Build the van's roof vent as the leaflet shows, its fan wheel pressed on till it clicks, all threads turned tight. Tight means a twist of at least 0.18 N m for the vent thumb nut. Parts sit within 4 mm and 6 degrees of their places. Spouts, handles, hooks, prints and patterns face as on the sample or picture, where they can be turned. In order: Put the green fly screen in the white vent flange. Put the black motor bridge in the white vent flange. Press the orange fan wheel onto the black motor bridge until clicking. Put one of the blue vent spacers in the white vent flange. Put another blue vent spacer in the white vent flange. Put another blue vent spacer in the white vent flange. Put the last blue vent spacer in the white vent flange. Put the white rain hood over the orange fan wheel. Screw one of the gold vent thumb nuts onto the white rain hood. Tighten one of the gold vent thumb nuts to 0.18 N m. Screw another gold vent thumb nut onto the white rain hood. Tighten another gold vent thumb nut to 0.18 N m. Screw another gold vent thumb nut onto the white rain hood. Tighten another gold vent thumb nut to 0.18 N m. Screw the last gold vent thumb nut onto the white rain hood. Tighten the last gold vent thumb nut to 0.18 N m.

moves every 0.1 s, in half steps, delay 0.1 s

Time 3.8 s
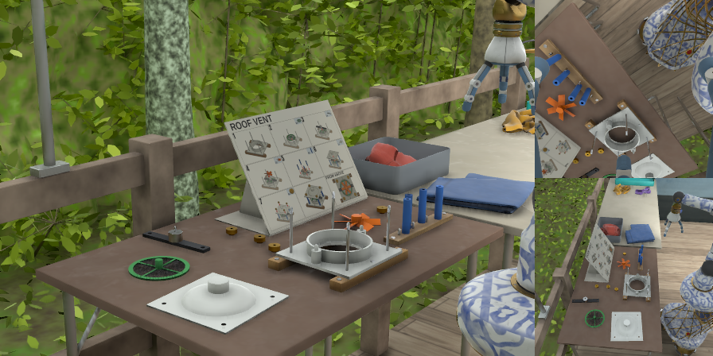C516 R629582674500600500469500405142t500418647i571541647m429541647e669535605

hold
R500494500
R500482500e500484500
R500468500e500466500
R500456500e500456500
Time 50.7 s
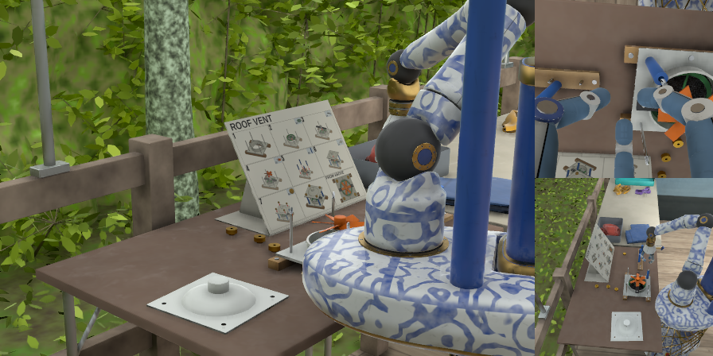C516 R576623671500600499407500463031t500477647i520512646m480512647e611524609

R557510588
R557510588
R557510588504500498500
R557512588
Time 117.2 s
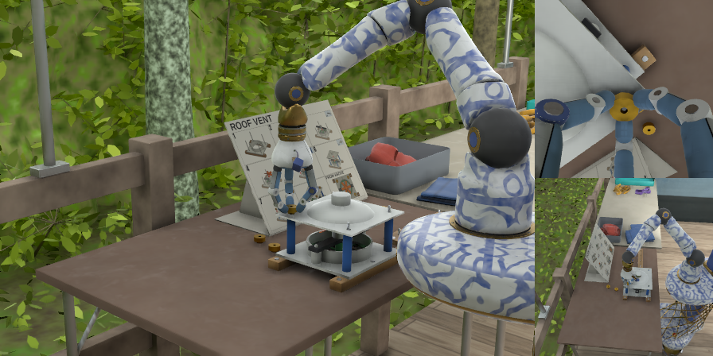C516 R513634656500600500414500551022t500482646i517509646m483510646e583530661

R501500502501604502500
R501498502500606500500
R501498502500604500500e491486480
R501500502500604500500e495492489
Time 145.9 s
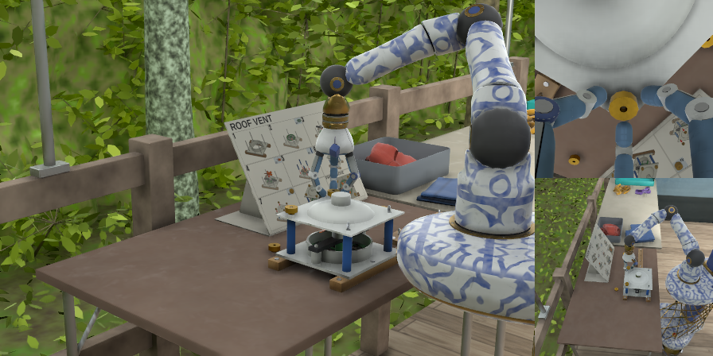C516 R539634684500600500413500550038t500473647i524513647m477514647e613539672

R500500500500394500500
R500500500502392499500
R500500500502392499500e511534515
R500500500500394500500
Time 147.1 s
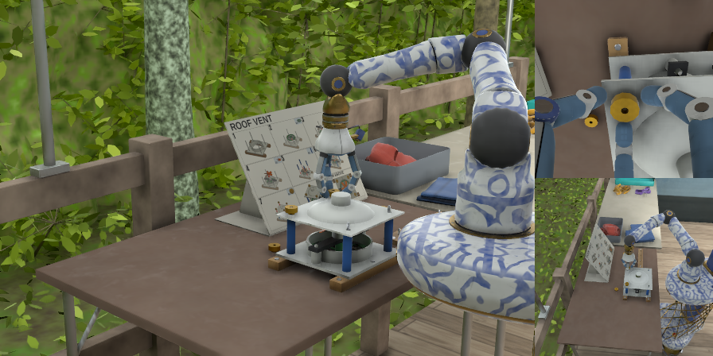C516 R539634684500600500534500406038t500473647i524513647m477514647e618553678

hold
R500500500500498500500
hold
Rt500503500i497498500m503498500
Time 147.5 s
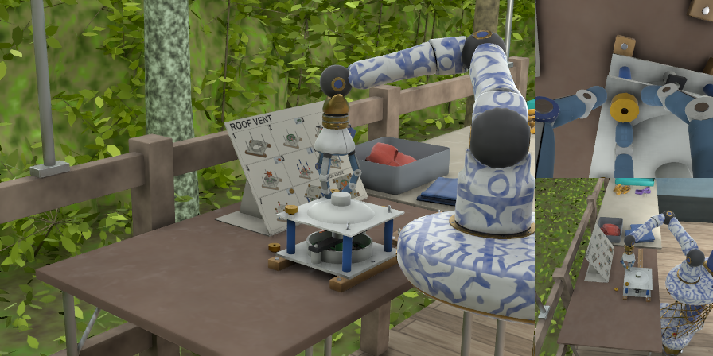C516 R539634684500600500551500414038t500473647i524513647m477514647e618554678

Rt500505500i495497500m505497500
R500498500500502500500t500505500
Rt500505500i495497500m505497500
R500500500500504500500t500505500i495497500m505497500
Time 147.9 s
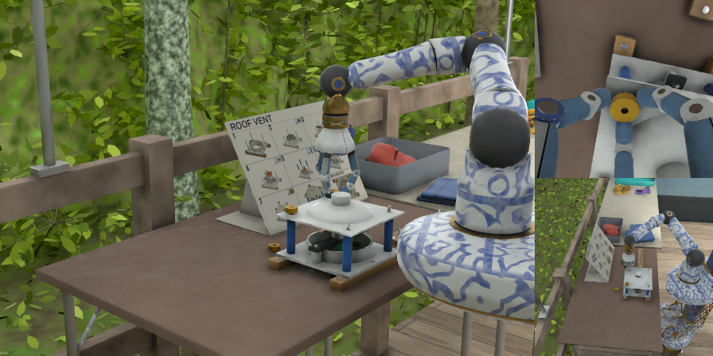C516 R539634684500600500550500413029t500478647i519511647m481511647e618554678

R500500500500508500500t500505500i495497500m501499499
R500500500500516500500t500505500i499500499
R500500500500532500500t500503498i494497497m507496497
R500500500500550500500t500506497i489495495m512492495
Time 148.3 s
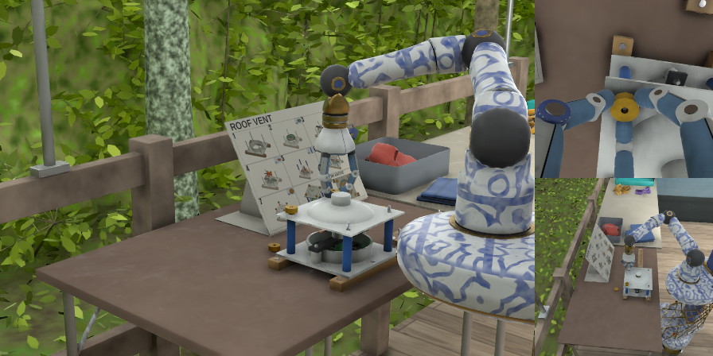C516 R539634684500600500541500409025t500482647i518510647m481511647e618553678

R500500500500576500500t500507496i487494494m513492494
R500500500500598500500t500508496i487494494m513492494
R500500500500604500500t500509496i486493494m513491494
R500500500500608500500t500510496i485492493m515491493
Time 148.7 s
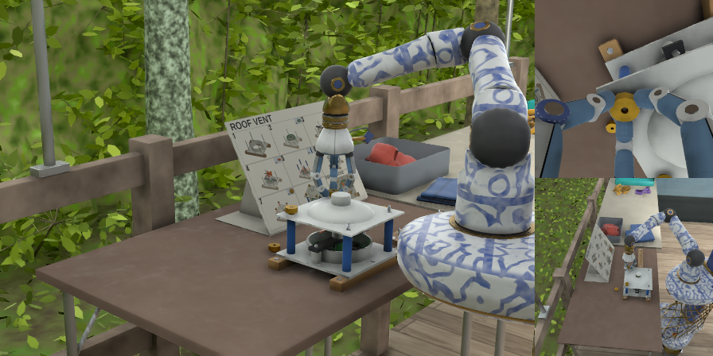C516 R539634684500600500481500402023t500482646i517509647m483511647e617549676

R500500500500608500500t500510495i484492492m515490492
R500500500500608500500
R500500500500608500500i484493492
R500498500500610500500
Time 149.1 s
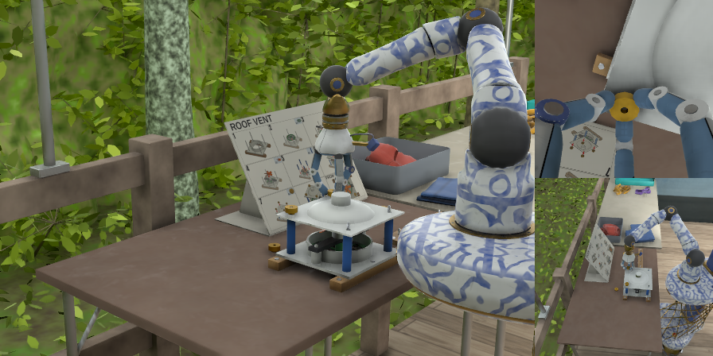C516 R539634684500600500415500447022t500482646i517509647m483510647e614542673

R500498500500608500500
R500500500501606502500
R500500500501608502500
R501500502498610501500
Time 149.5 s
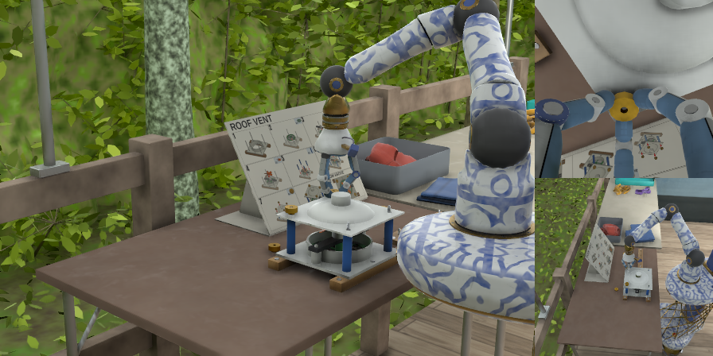C516 R539634684500600500403499525022t500481646i517509647m483510647e610534669

R501500502498610501500
R500498500500606500500
R500498500500606500500
R500500500500608500500
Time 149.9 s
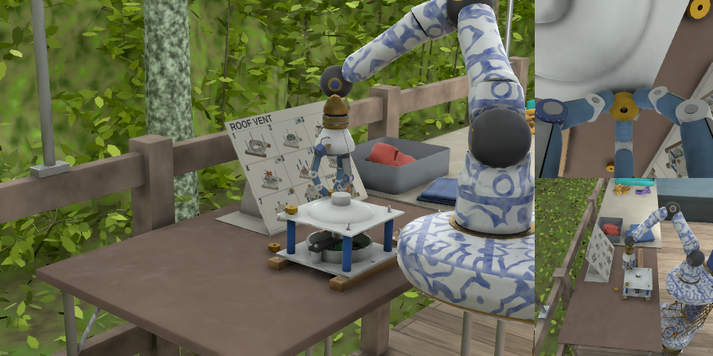C516 R539634684500600500452500588022t500481646i517509647m483510647e605528664

R500500500500608500500t500511495m514491493
R499498503500606500500e483486484
R501498502500608500500e495494494
R500500500501608502500e498498496
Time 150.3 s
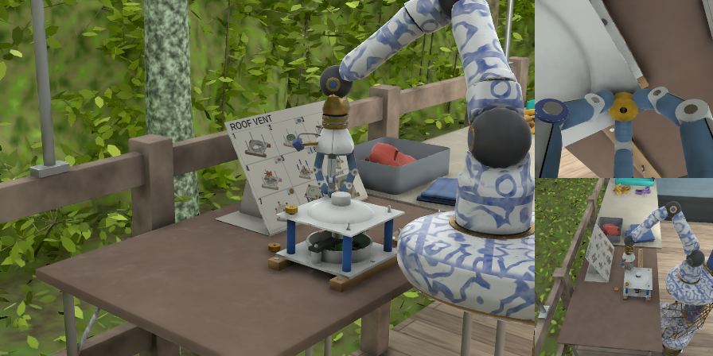C516 R539634684500600500532500595022t500481646i517509647m483509647e600524659

R500500500501608502500e502500499
R501498502500608500500e503500501
R501500502500608500500
R500500500500602500500
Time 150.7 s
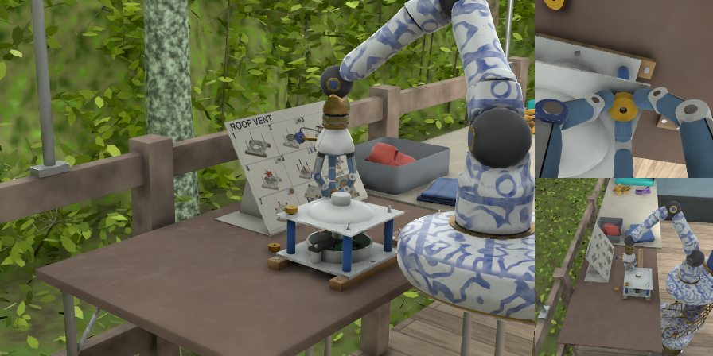C516 R539634684500600500591500541022t500481646i516509646m483509647e600524659

R500500500500562500500i486494493
R500500500500522500500
hold
hold
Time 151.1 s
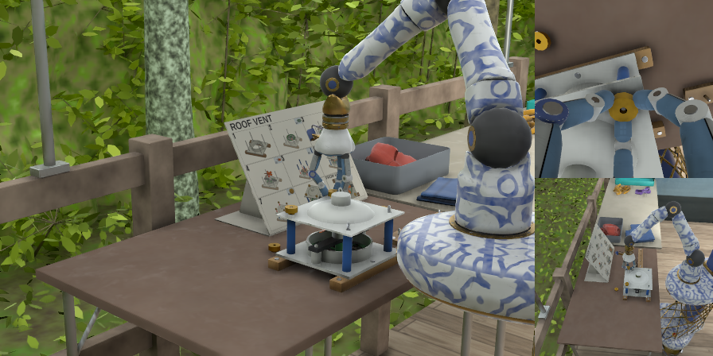C516 R539634684500600500600500505022t500481646i516509646m483509647e597522657

Rt500506498i493496497m508496497
R500500500500498500500t500499500i499500500m501500500
R500500500500492500500i501500500m499500500
R500500500500484500500t500498500i501501500m499501500
R500500500500466500500t500498500i502501500m498501500
R500500500500444500500t500498500m498502500
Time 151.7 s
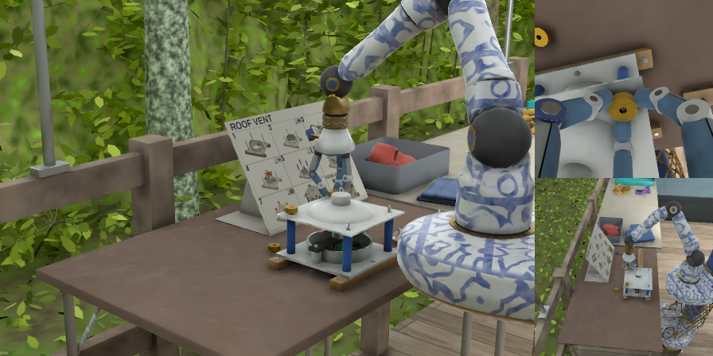C516 R539634684500600500599500511026t500479647i518510647m481510647e598522657

R500500500500420500500t500495499i506503499m495504499
R500500500500404500500t500495500m496503499
R501500502500400500500i504502500
R500500500500398500500m499501500
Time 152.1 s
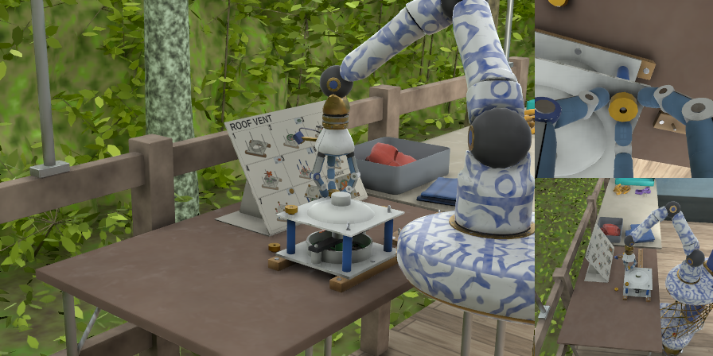C516 R539634684500600500578500562035t500474646i522512646m477513647e602525661

R500500500500398500500
R500500500500398500500
R500500500500396500500
R500500500500396500500
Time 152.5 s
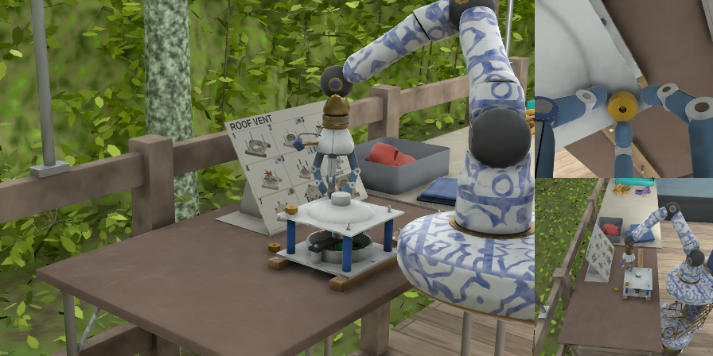C516 R539634684500600500512500599039t500473647i524513647m476514647e607531666

R500500500500398500500
R500500500500398500500
R500500500502398499500
R500500500502398499500
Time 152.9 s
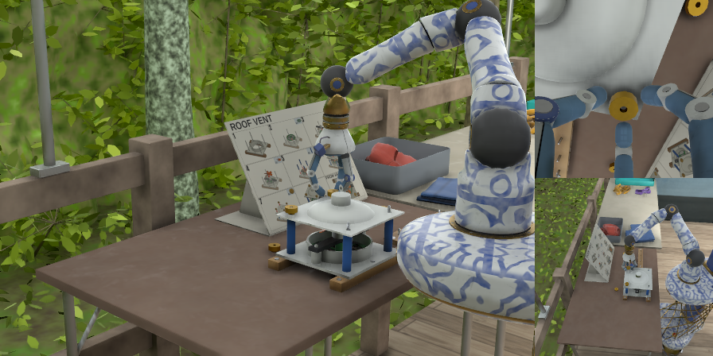C516 R539634684499600500438500579039t500473647i524513647m476514647e612537670

R500500500499398498500
R500500500499400498500
R500500500500398500500
R499500498500398500500e514534515
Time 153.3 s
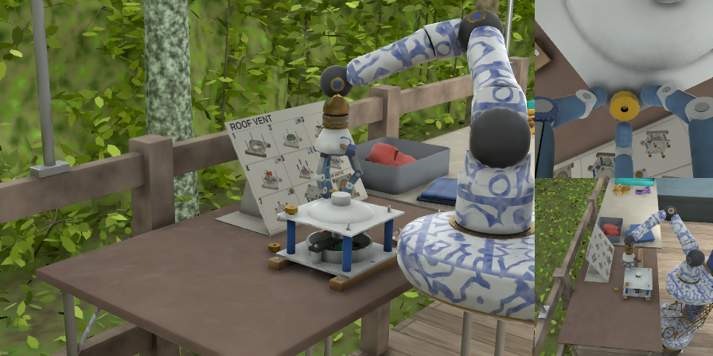C516 R539634684500600500401500513039t500473647i524513647m476514647e615544674

R500500500500398500500
R500500500502396499500
R500500500502398499500
R499500498500398500500
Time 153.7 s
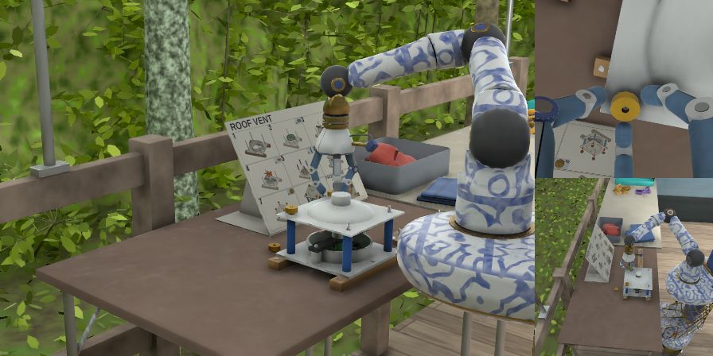C516 R539634684500600500420500440039t500473647i524513647m476514647e617550677

R500500500500398500500e503514505
R500500500500398500500e498502501
R502500499500396500500
R500498500502404499500e499494498
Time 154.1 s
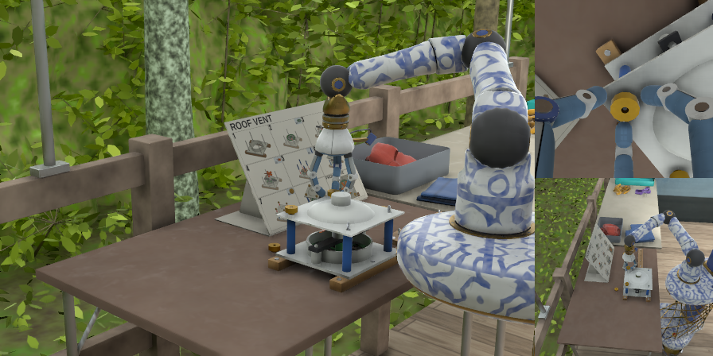C516 R539634684499600500485499401039t500473647i524513647m476514647e618553678

R500500500502442499500e493484495
R499500498500480500500
hold
R501498502500500500500
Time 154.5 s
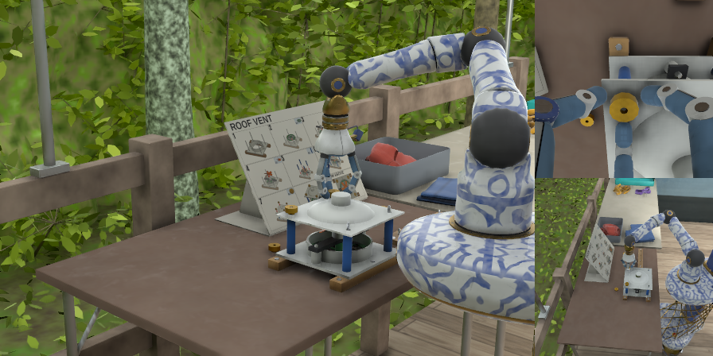C516 R539634684500600500531500405039t500473647i524513647m476514647e618552677

hold
R500500500
Rt500503500i497499500m503499500
Rt500505500i495498500m504498500
R500500500500502500500t500505500i495498500m504497500
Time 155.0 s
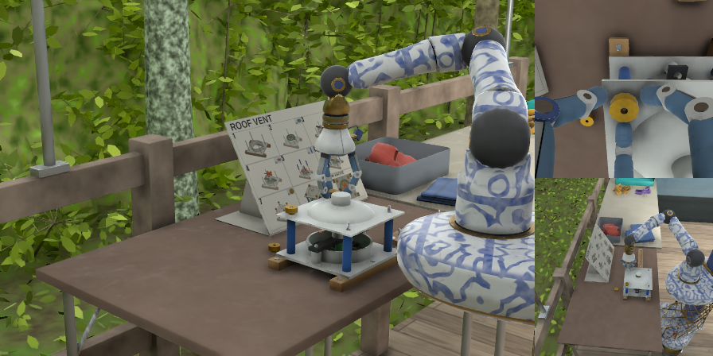C516 R539634684500600500531500405036t500474647i523513647m477513647e618552677

R500500500500504500500t500505500i495497500m504497500
R500500500500504500500t500505500i495497500m504497500
R500500500500508500500t500505500i495497500m505498500
R500500500500514500500t500503500i499499500m501500500
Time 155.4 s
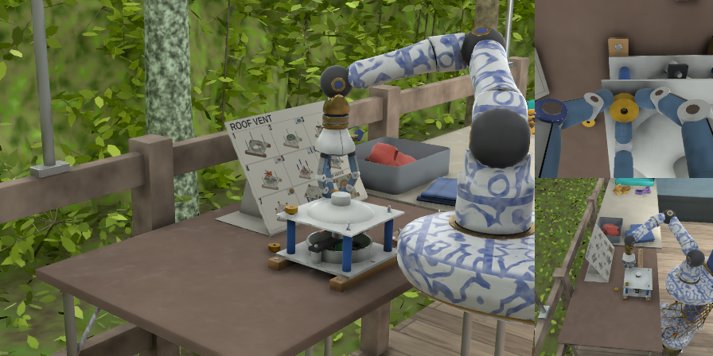C516 R539634684500600500528500404025t500480647i518510647m481510647e618552677

R500500500500530500500t500504498i494497497m506497497
R500500500500550500500t500507496i488494494m511493494
R499500498500574500500t500510495i484492491m514490492
R499498498500594500500
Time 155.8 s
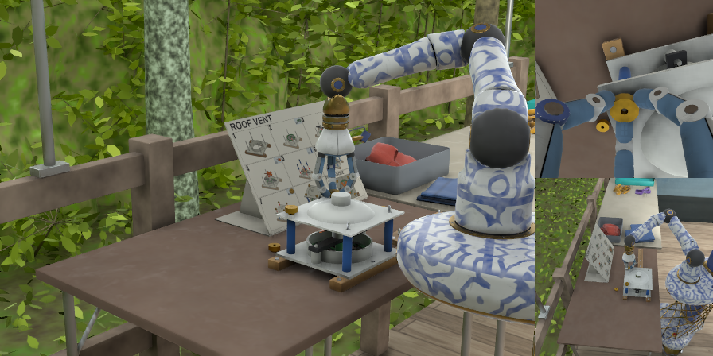C516 R539634684500600500499500400023t500482646i517509647m483510646e617550677

R500498500500602500500i485493492m513492493
R498498501500604500500
R498498501501604502500i485494493
R498498501501602502500
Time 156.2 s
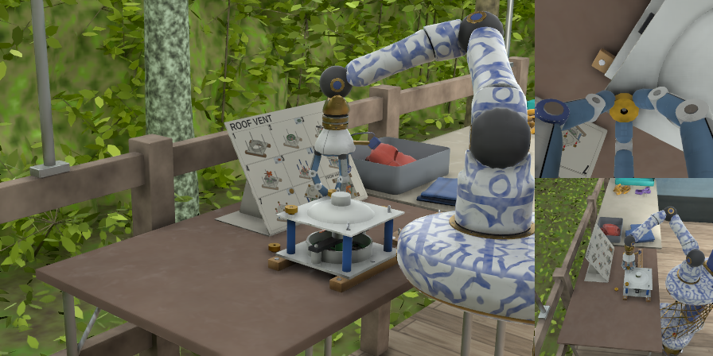C516 R539634684500600500430500429022t500482646i517509646m483510646e614544674

R498498501498602501500
R499498503498604501500
R499498503500604500500
R498498501500602500500
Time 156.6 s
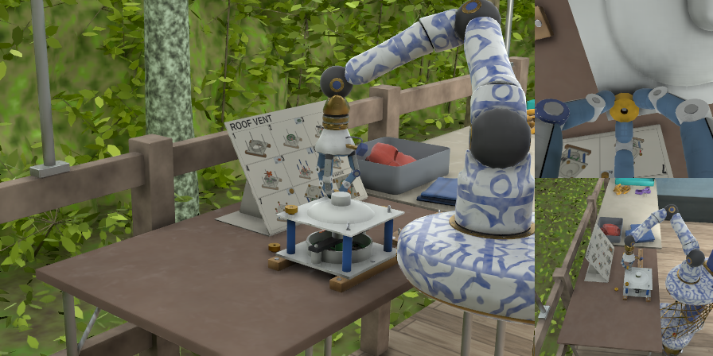C516 R539634684500600500400500499022t500482646i517509647m483510646e611537670

R499498503501602502500
R501498502501602502500
R501498502500604500500i484495493m512492494
R501498502500604500500
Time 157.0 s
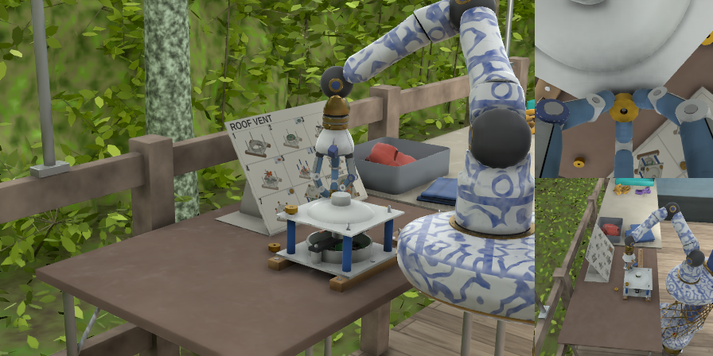C516 R539634684499600500428500570022t500482646i517509647m483510646e607530665

R501498502500604500500
R501498502500604500500
R502498504500604500500
R502498504500602500500e490490489
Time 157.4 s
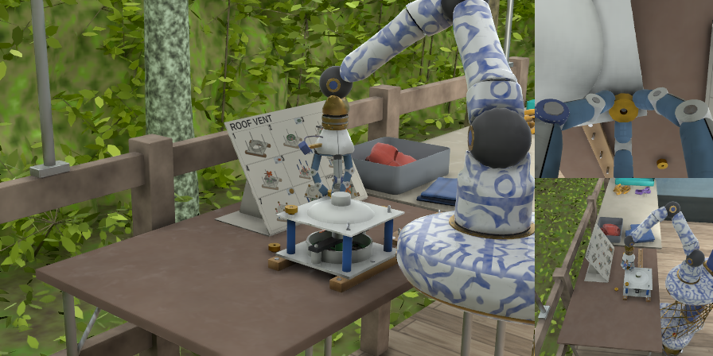C516 R539634684500600500499500600022t500482646i516509647m482509646e602525661

R503498501500602500500e502500499
R503500501500604500500e505500502
R503500501500604500500e500498500
R503498501500602500500e499498498
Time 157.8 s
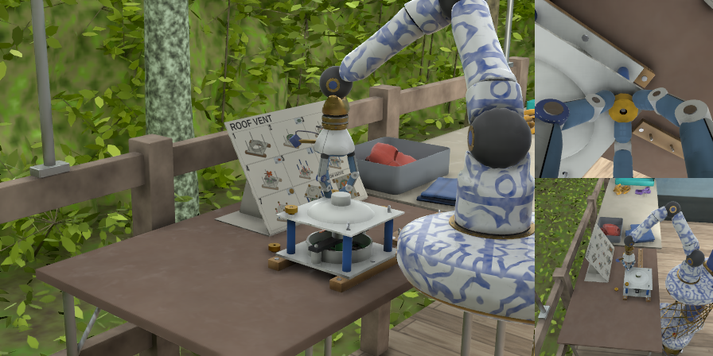C516 R539635684500600500570500572022t500481646i516509647m482509646e600524660

R502500499500604500500
R502500499500598500500
R502498499500560500500
hold
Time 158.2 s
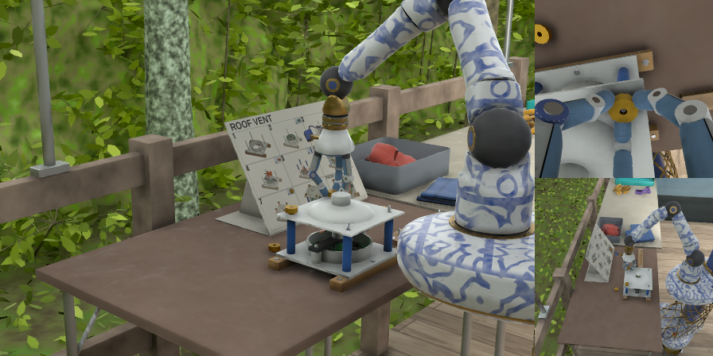C516 R539635684500600500600500508022t500481646i516509646m482509646e598522658

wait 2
Rt500505498i493497497m507496497
R501498497500498500500t500499500i500499500m501500500
R501498497500492500500i501500500m499501500
R500500500500484500500t500499500i501501500m498501500
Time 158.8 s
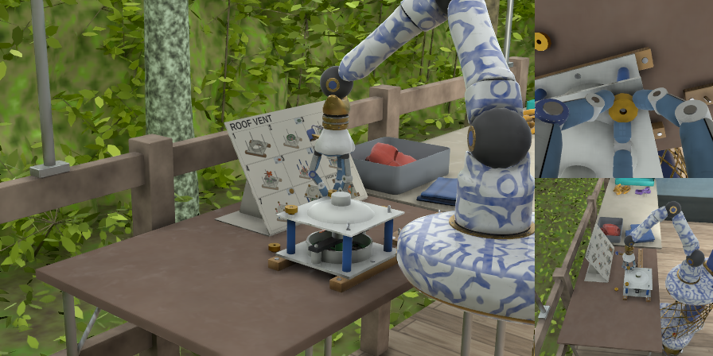C516 R539635684500600500600501505023t500480647i517509647m482509647e598522657

R500500500500464500500t500499500i501502500m498501500
R500500500500442500500t500498500i502502500m498502500
R502500499500420500500t500493500i506503500m496503500
R500500500500406500500t500493500m497503500
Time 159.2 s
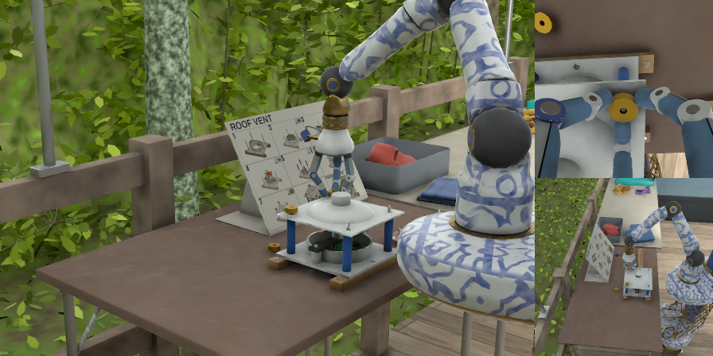C516 R539634684499600500595501531028t500478647i518511647m479510647e600523659

R500500500500398500500t500496500
R500500500502396499500
R500500500502396499500
R500500500500396500500
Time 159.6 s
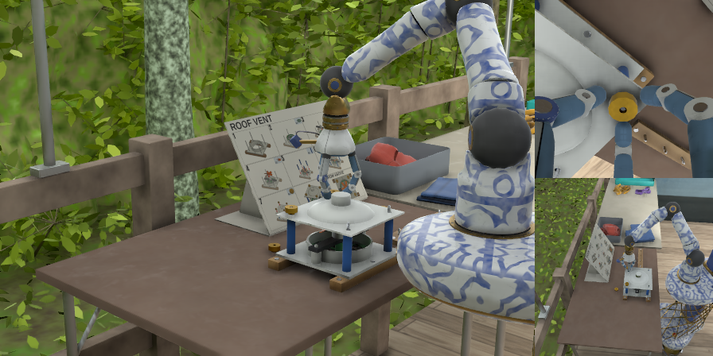C516 R539634684500600500548500588038t500472647i523513647m477513647e605528664

R500500500500396500500
R500500500500396500500
R500500500499396498500
R500500500499396498500
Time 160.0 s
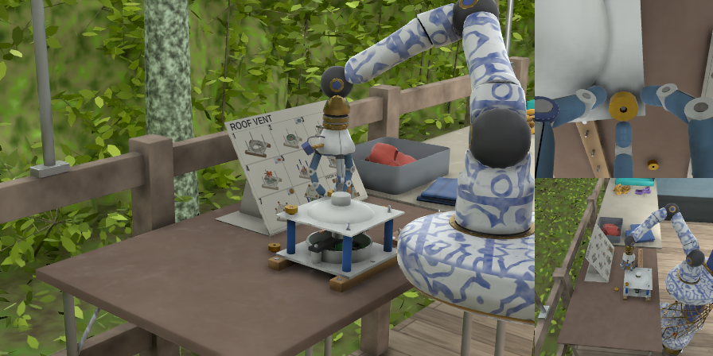C516 R539634684499600500471500596038t500472647i524513647m477513647e610534668

R500500500500396500500
R500500500500396500500
R500500500500396500500
R500500500500396500500
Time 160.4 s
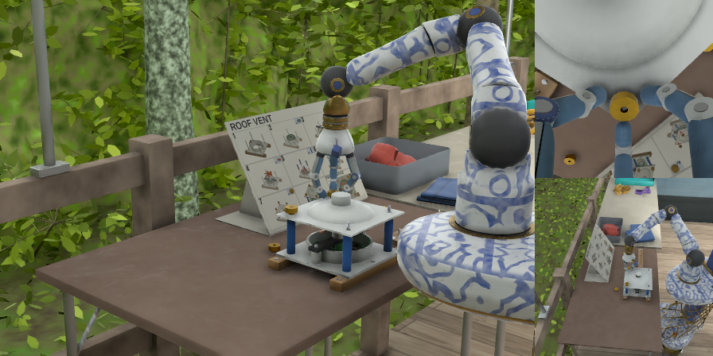C516 R539634684499600500411500546038t500472647i524513647m477513647e614541673

R500500500502396499500e512534516
R500500500502396499500
R500500500500396500500
R499500498500396500500
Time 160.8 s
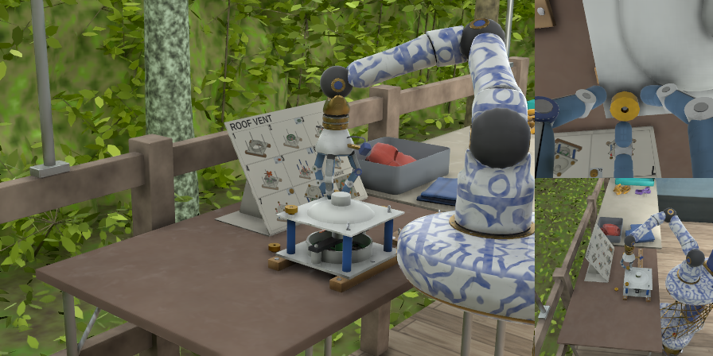C516 R539634684499600500405499469038t500472647i524513647m477513647e616548676

R500500500502396499500
R500500500502396499500
R500500500500396500500e501504502
R500498500499402498500
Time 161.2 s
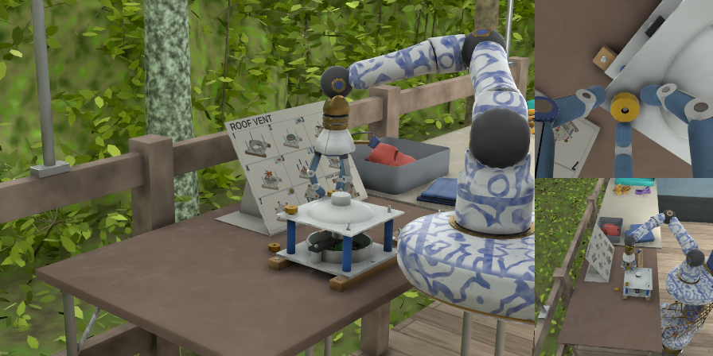C516 R539634684499600500455500411038t500472647i524513647m477513647e618553678

R499498498500438500500
R500500500500480500500
hold
hold
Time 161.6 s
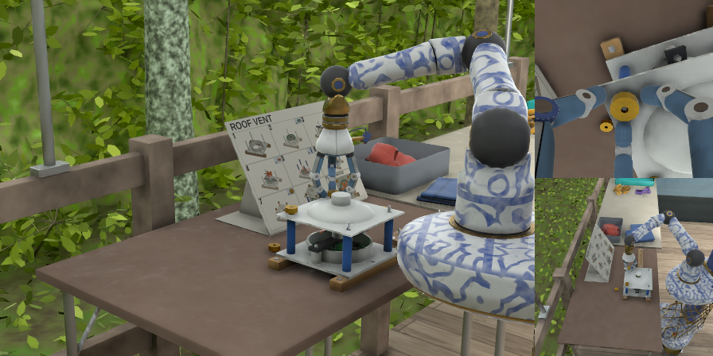C516 R539634684500600500500500400038t500472647i524513647m477513647e618554678

Rt500504500i496498500m503499500
R499500498500502500500t500506500i494497500m505498500
hold
R500500500500504500500t500506500i494497500m505497500
R500500500500508500500t500506500i494497500m505497500
